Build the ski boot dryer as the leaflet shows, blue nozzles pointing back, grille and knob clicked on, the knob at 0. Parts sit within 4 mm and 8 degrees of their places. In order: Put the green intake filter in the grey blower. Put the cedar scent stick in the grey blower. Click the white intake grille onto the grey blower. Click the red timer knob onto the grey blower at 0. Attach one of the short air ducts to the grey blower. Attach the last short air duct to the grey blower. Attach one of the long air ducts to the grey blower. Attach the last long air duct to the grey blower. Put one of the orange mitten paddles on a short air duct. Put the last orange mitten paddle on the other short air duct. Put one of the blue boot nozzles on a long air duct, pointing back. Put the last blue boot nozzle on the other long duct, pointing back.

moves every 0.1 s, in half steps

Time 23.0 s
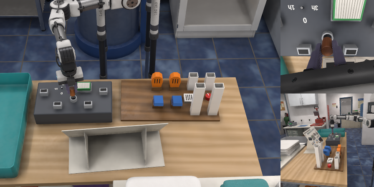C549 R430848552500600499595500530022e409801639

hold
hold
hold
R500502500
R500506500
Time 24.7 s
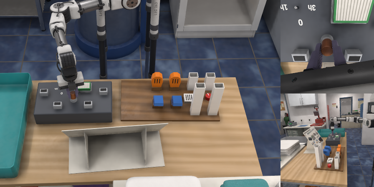C549 R431855551501600499595499530022e409805640

R500510500e500498500
R500512500
R500510500
hold
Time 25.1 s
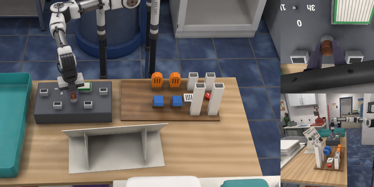C549 R431857551501600499595500530022e409806640

hold
R500504500500500500517
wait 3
R500502500
hold
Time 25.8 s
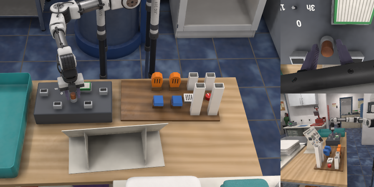C549 R431858551501600499595500530039e409806640

hold
hold
hold
R500476500
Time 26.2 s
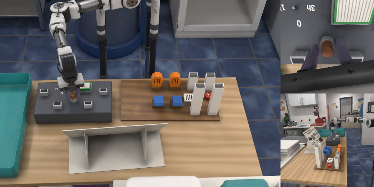C549 R431857551501600499595500530039e409806640

R500452500
R504436499
R508438502500500500540e502462496
R513452501500500500540e502470499
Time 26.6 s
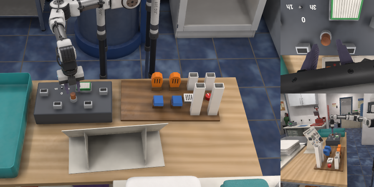C549 R432845552501600498595500530039e409800640

R519472504500502500540
R545490506502504499540
R569496509500504500540
R594502512500504500527e510498479
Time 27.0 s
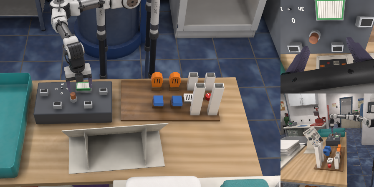C549 R442843553501600498596500528091e410799638

R608506514500506500500e512498475
R615508514500506500500e517498467
R614508515502506499500e520498462
R615508517502506499500
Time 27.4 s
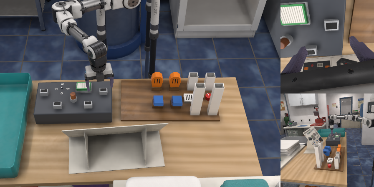C549 R465844556501600499597500524096e413798632

R615508517500506500500
R615508514500506500500e533500449
R614508515502506499500e540494444
R614508515502506499500
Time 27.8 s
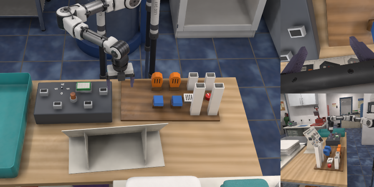C549 R488846560500600500598500519096e420798622

R614508515500506500500
R617510516500506500500e557502438
R617508516500506500500e563494439
R614508515499506498500e565498442
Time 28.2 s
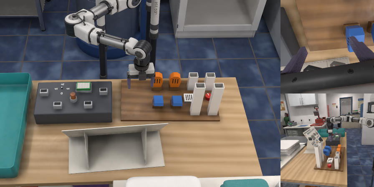C549 R512848563500600499599501515096e432797609

R614508515499506498500e569500444
R614508515502506499500e580498444
R615510517502506499500e583500447
R614508515500506500500e588500451
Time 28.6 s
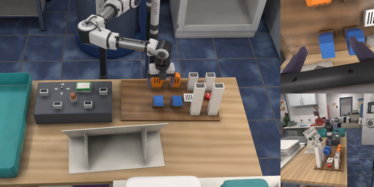C549 R535849567500600500599500510096e448797598

R615508517499506498500e591498456
R614510515500506500500e594500461
R614508515500506500500e598504466
R614510515500506500500e599502472
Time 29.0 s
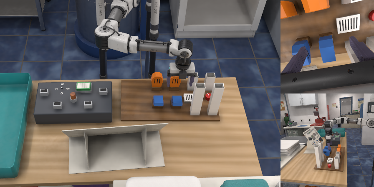C549 R558851570500600500600500506096e467797590

R607512515499506498500
R577514511499504498500
R545522506
R521538503500502500500
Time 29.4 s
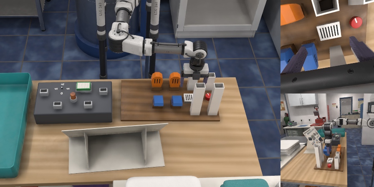C549 R572855572500600500600500503096e482799587

R513554501
R506568501
R503570501e500528500
R498558501
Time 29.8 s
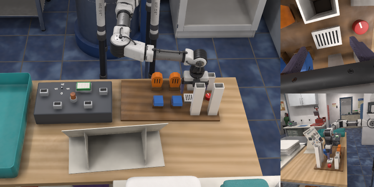C549 R573868573500600500600500503096e484805586

R500540500
R500520500
hold
hold
hold
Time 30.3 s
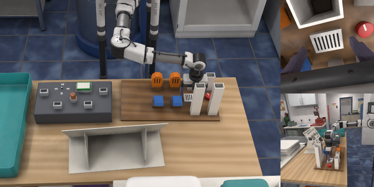C549 R573872572500600500600500503096e484808586

R500510500
R500520500
R500528500
R500528500
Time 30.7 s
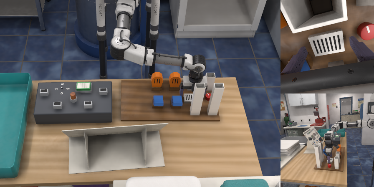C549 R573876572500600500600500503096e484809587

R500524500
R500516500
R500508500
hold
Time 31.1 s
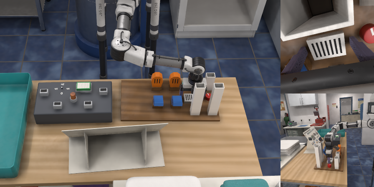C549 R573879572500600500600500503096e485812587

hold
R500500500500500500460
R500500500500500500460
R500500500500500500460
hold
R500500500500500500460
